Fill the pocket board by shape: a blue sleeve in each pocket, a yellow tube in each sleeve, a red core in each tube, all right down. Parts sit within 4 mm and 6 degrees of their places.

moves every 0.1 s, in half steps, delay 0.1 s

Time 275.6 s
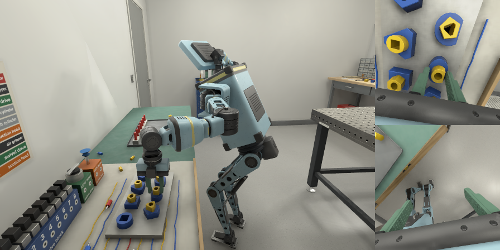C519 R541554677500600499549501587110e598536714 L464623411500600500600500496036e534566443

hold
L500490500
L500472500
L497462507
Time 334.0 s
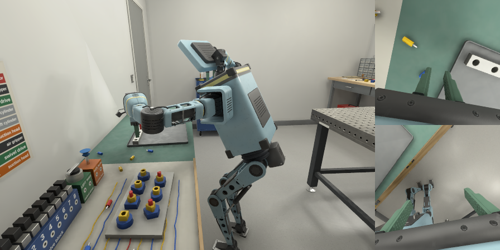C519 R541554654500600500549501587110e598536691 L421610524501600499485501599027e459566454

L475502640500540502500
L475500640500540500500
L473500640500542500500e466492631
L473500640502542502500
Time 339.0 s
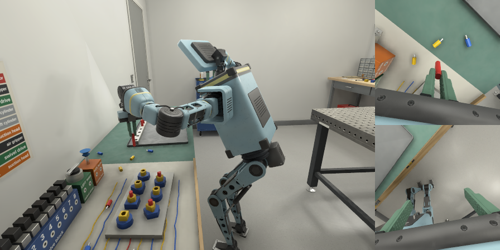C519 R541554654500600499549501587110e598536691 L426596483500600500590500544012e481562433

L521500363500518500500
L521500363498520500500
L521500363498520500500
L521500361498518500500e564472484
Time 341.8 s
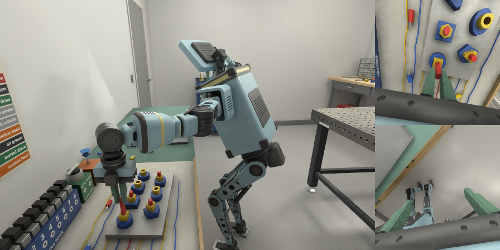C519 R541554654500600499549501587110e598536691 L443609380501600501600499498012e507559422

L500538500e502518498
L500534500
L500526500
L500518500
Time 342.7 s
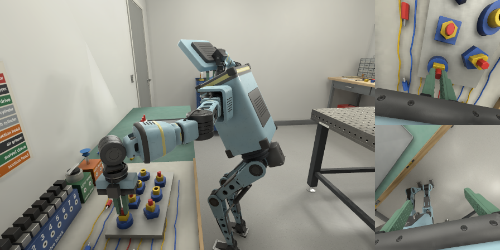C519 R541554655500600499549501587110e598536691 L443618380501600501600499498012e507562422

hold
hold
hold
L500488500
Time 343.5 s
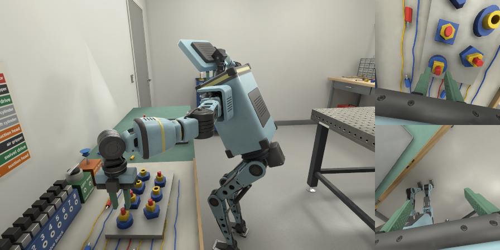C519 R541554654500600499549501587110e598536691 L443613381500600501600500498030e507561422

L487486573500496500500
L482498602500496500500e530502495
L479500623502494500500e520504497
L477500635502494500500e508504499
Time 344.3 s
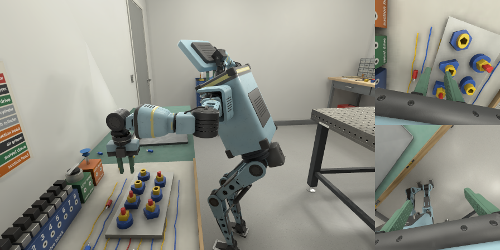C519 R541554654500600499549501587110e598536691 L434610428500600500600500505030e512560421

L475500640502494500500
L477502639502494498500
L475500640500494500500
L475500638500494500500
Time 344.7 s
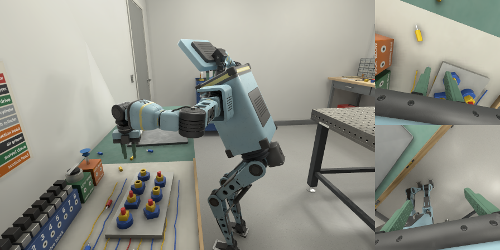C519 R541554654500600499549501587110e598536691 L429610458501600500599499510030e500560424

L477500637502494500500
L477500637502494500500
L475500636500492500500
L475500636500492500500
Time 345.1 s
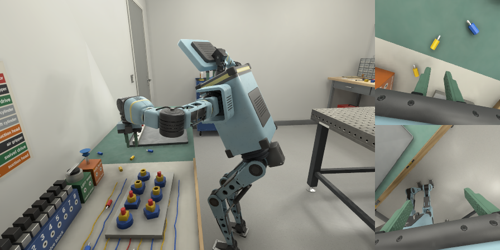C519 R541554654500600500549501587110e598536691 L423610488501600500599499515030e481562433

L477500637500494500500
L477500637500494500500e415510590
L475500638500494502500
L477498637500494502500
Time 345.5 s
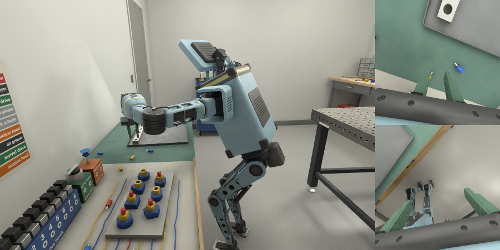C519 R541554654500600499549501587110e598536691 L418610517501600499598499520030e461566451

L477500637502494500500
L477502635500494500500
L475500636500494502500
L475500636500494502500
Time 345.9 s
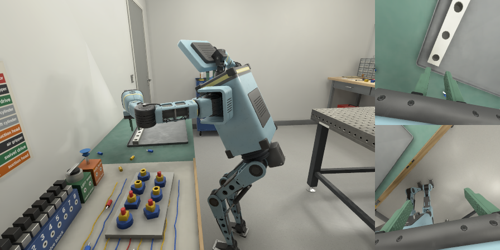C519 R541554654500600500549501587110e598536691 L413610547501600499597499525030e447567476

L475500634500494502500
L479502623500494502500
L482500604500494502500
L485500573
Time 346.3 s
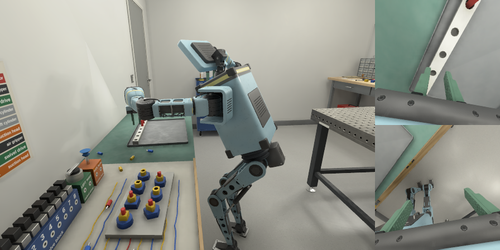C519 R541554655500600500549501587110e598536691 L408610575501600498596500530030e442566505

L490500540
L494502513
L496500503
hold
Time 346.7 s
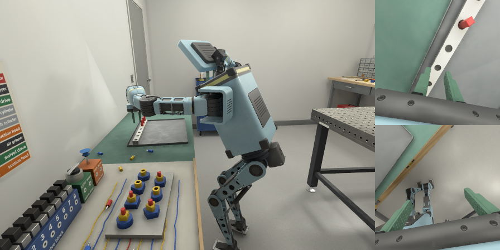C519 R541554654500600500549501587110e598536691 L406610583500600499595500530030e443565517

hold
hold
B501498500
B503494500
B507488500
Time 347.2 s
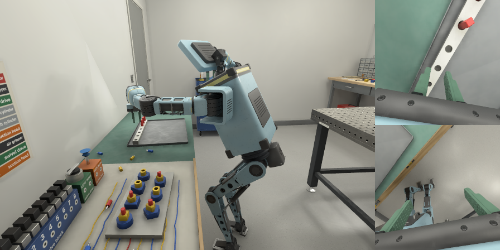C519 R541554655500600500549501587110e598536692 L406609583500600499595500530030e443565517

B511481500
B514475500
B516471500
B518468500
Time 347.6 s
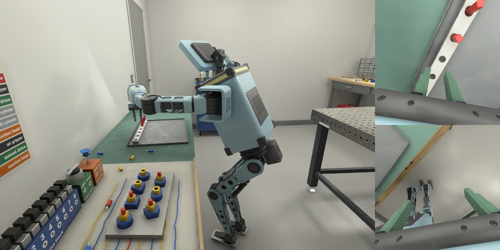C519 R541554665500600500549501587110e598536700 L406610594500600499595500530030e443565526

L500500500 B519466500
B520466500
B519466500
B518468500
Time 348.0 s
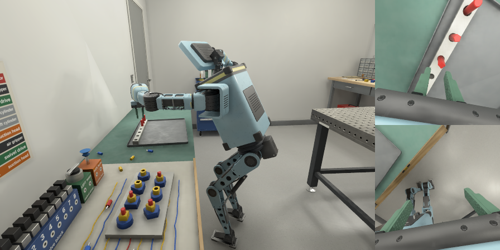C519 R541554682500600499549501587110e598536717 L406609611500600499595500530030e443565542

B516471500
B514475500
B511481500
B508487500
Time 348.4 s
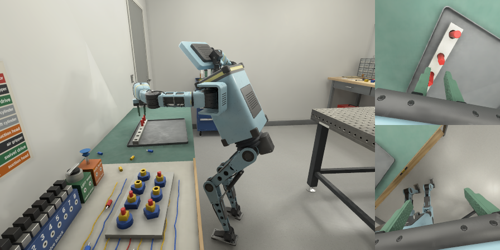C519 R541554696500600499549501587110e598536732 L406610625500600499595500530030e443565557

B504493500
hold
hold
hold
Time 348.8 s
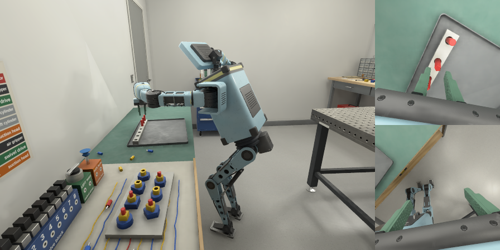C519 R541554699500600499549501587110e598536736 L406609628500600499595500530030e443565561

hold
hold
hold
hold
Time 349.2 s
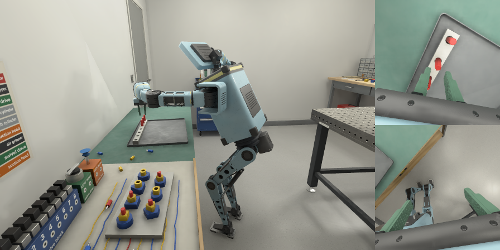C519 R541554699500600499549501587110e598536736 L406610627500600499595500530030e443565561

L500514502
L499528504
L498534502
L500528500
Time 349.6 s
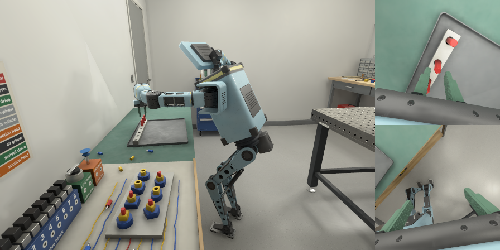C519 R541554699500600499549501587110e598536736 L406613628500600499595500530030e443567562

L500520500
L500514500
hold
hold
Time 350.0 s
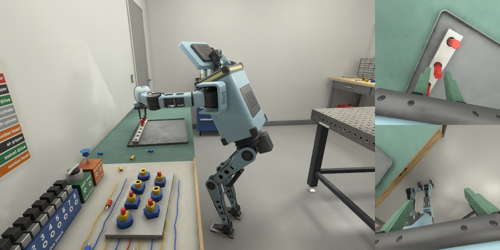C519 R541554699500600499549501587110e598536736 L406618628500600499595500530030e444569561

L500498500500500500471
L500500500
hold
hold
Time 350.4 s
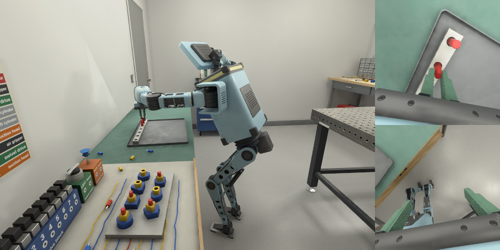C519 R541554699500600499549501587110e598536736 L406617628500600499595500530014e443569561

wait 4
L500502500
hold
hold
L500486500
L500464498
L501430494
L505408483
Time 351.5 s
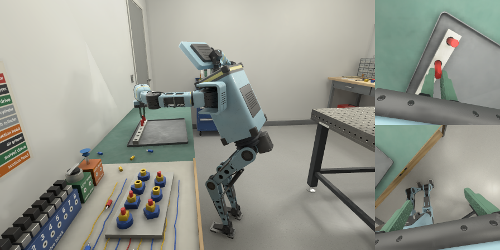C519 R541554699500600499549501587110e598536736 L406612627500600499595500530014e443568561

L509410456500502500500
L514432425500504500500
L520464394500506500500e498476387
L524488373500506498500e506486370
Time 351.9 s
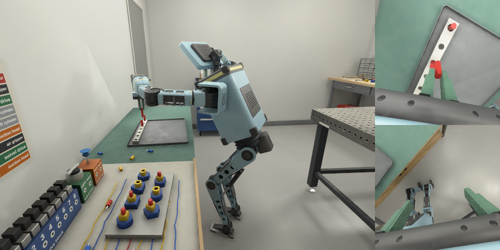C519 R541554699500600499549501587110e598536736 L409595616499600499596501528014e443560552

L527500362499506496500e519500361
L529502362499508496500e528510370
L529500362500508498500
L529502360500508498500
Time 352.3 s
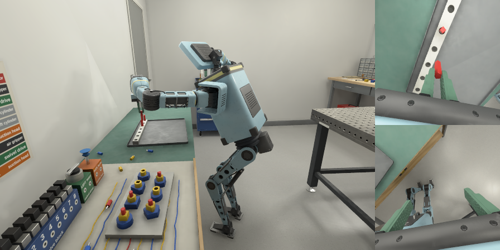C519 R541554699500600499549501587110e598536736 L415594587500600499597501523014e446559523

L529502360500508498500
L529500360500508500500
L527500362500508500500
L527502362498506498500
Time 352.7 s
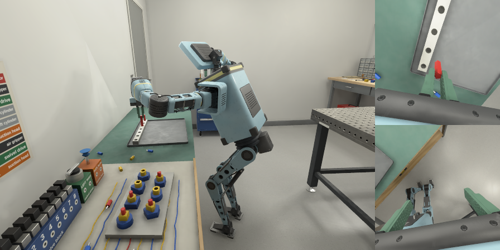C519 R541554699500600499549501587110e598536736 L421594557499600500599501517014e459561497

L527502362498506498500
L529500362500508500500
L529498362500508500500
L527498364500508500500e591504447
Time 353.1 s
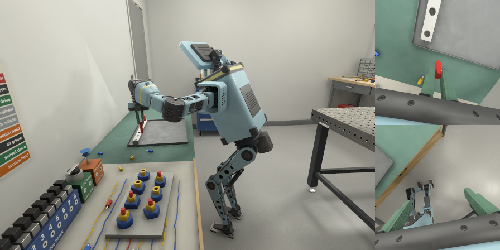C519 R541554699500600499549501587110e598536736 L427595527500600500599500512014e479562479

L525500362498508500500e588504458
L525500362498506500500e582502467
L529500362500506498500e581486473
L529500362500508498500e582464479
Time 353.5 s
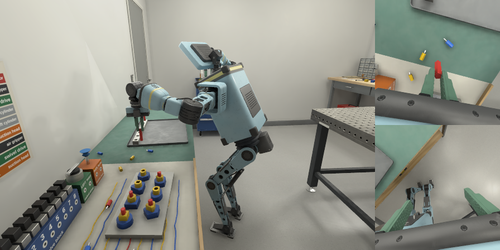C519 R541554699500600499549501587110e598536736 L433595497500600500600500507014e499562469

L527500362498508500500e571448489
L525498362498508502500
L525498364498508502500
L525500366498506500500
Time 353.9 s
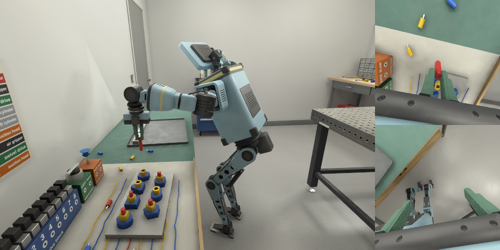C519 R541554699500600499549501587110e598537736 L439594467500600500600500501014e514554466

L522508385498506498500
L518514408e500508498
L511520444498504500500e502510498
L504524473
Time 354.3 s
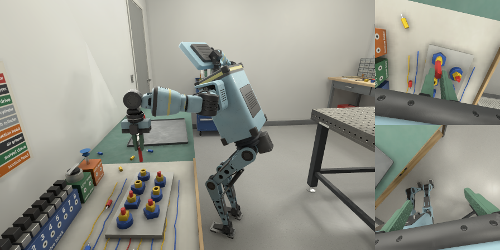C519 R541554699500600499549501587110e598537736 L444596444500600500600500497014e517554466

L501516492
hold
hold
L500500500
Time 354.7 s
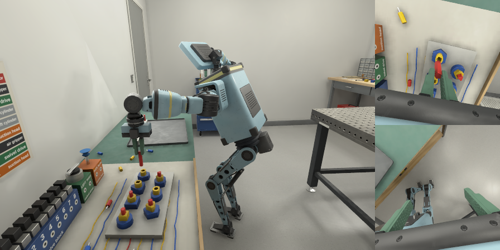C519 R541554699500600499549501587110e598536736 L444599442500600500600500496014e517555466

L500502500
L502510500
L504516501500498498500
L504516501
L502514502
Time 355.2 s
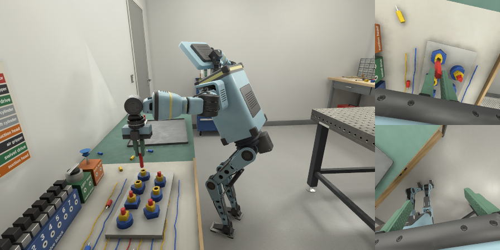C519 R541554699500600499549501587110e598536736 L445601442501600499600499497014e518555465

hold
L500502500
hold
hold
L500504500
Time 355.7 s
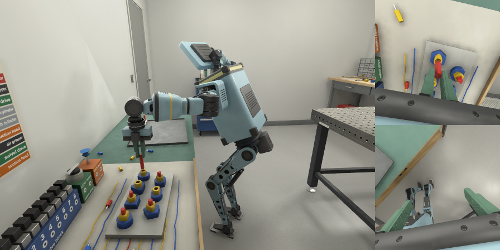C519 R541554699500600499549501587110e598536736 L445603442501600500600499497014e518555465

L500506500
L500508500
L500508500
L500508502
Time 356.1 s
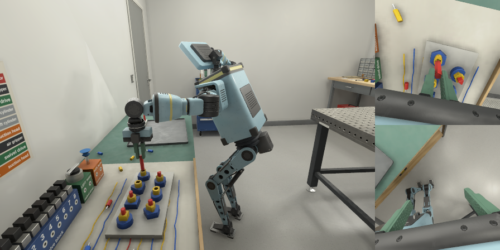C519 R541554699500600499549501587110e598536736 L445604442501600499600499497014e518555465

L502510502
L502518500
L500526500
L498534500
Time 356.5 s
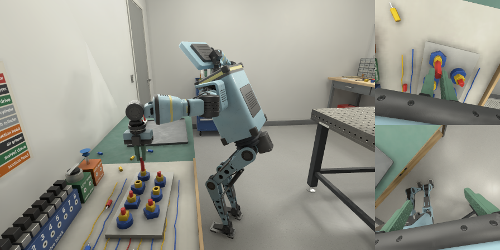C519 R541554699500600499549501587110e598536736 L445607443501600499600499497014e519555465

L500538500e500514498
L500538500
L500534500
L500526500500502500500
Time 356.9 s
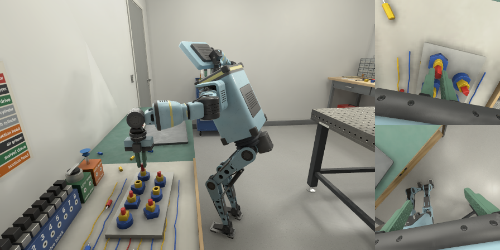C519 R541554699500600499549501587110e598536736 L445615443501600500600499497014e519558465

L500518500
L500510500
L500504500
hold
hold
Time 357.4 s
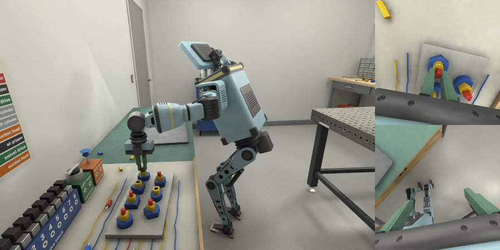C519 R541554699500600499549501587110e598536736 L445618443501600499600499496014e518558465

L500504500502500500511
hold
hold
hold
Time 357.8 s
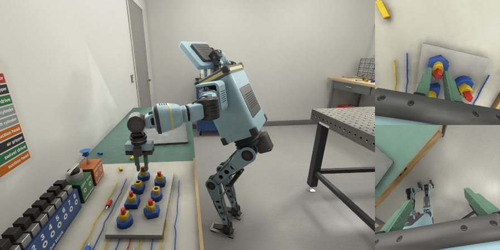C519 R541554699500600499549501587110e598536736 L445619443501600500600499496025e518558465

L500490500
L500474500
L499464504
L498464514500500500503
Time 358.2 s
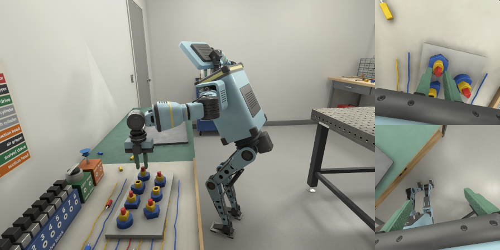C519 R541554699500600499549501587110e598536736 L445615443501600500600499496025e518558465

L492474538500502500500e502502500
L485490569500504500500
L477498599500506500500
L474500619500506500500
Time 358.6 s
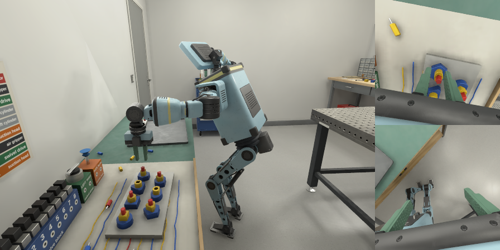C519 R541554699500600499549501587110e598536736 L443611454501600500600499494028e519557465

L472500632500508500500e472506502
L471500636500508500500
L471502636502508500500
L471502636502508500500
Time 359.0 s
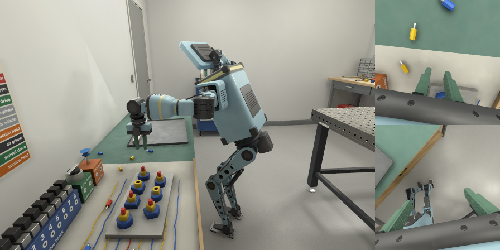C519 R541554699500600500549501587110e598536736 L437611482500600499599500489028e513557466

L471500634502508500500
L471500634502508500500e417520525
L471502634502508500500
L471500634500508500500
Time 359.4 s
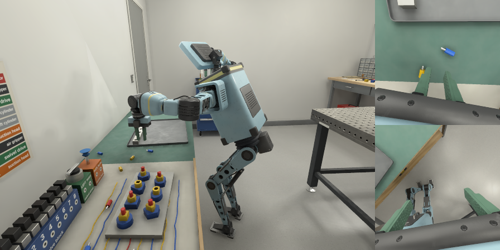C519 R541554699500600499549501587110e598536736 L430611511500600499598499483028e497559470

L473500634500508500500
L473500636500508500500
L471500636500508500500
L471502634502508500500
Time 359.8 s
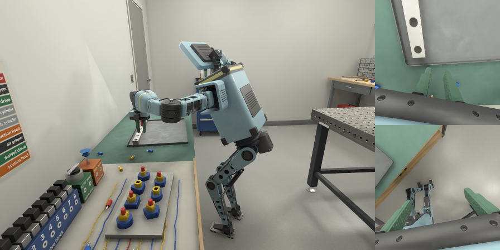C519 R541554699500600500549501587110e598536736 L424611540500600499597499477028e476564481

L471502634502508502500e414514595
L470500632500508502500e421510602
L471498634500508502500e430508606
L473502634500508500500
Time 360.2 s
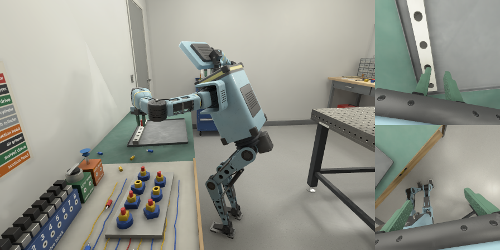C519 R541554699500600500549501587110e598536736 L417611569500600499596500471028e457568501

L471500634500508500500
L470500630500506502500
L474500619500506502500
L477500601500506502500
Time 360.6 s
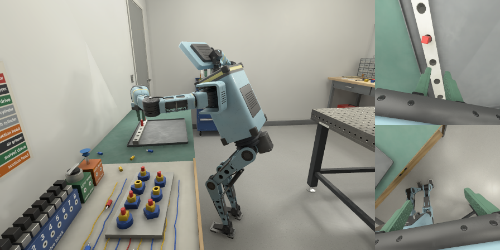C519 R541554699500600500549501587110e598536736 L411611598500600499594499466028e445569528

L485500569
L489500536502502502500
L494500513
hold
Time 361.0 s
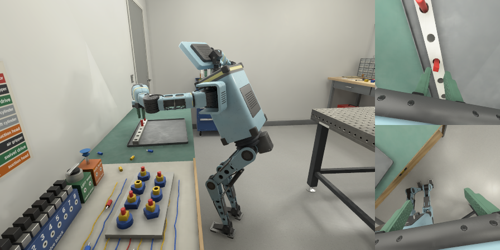C519 R541554699500600499549501587110e598536736 L408611611500600499593500464028e442569544

hold
hold
L498512500497498496500
L496522499497498492500
L496528501499498494500
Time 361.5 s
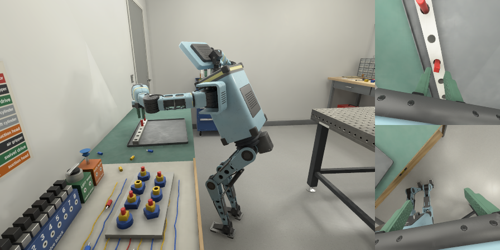C519 R541554699500600499549501587110e598536736 L407612611501600499593499464028e442569545

L498526500
L500520500
L500512500
L500506500
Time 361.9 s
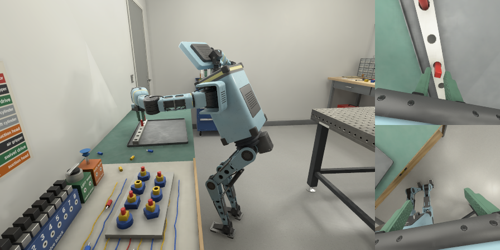C519 R541554699500600499549501587110e598536736 L407617611503600498594496465028e443572546

hold
L500500500500500500472
L500502500
hold
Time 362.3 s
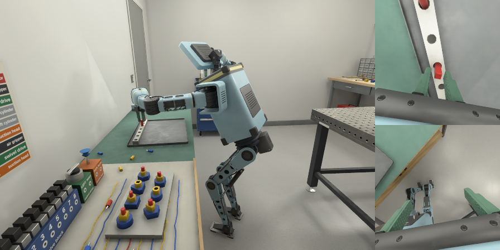C519 R541554699500600499549501587110e598536736 L407618611503600498594496465025e443572546

hold
hold
hold
L500484500
L502462498
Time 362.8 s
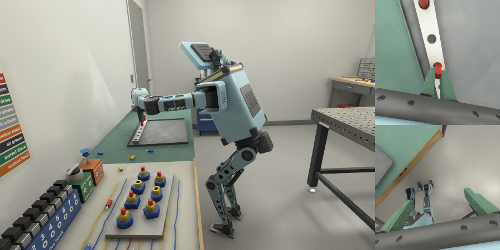C519 R541554699500600499549501587110e598536736 L407618611503600498594497465012e443572546

L502430489
L504408475e501450478
L511414442498496500500e504442447
L516438410498494500500e511462415
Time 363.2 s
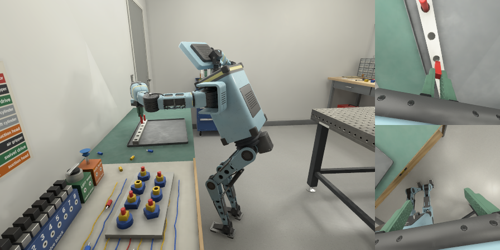C519 R541554699500600499549501587110e598536736 L407604609503600499594497465012e442565544

L522470383500494498500e521490389
L526490368500494498500
L527500362500494500500
L527500360500494500500
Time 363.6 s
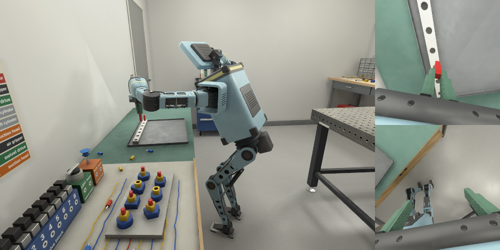C519 R541554699500600499549501587110e598536736 L412596586502600498595497469012e447561521

L527500360500492498500
L527502360500492498500
L527502360500494500500
L527500360500494500500
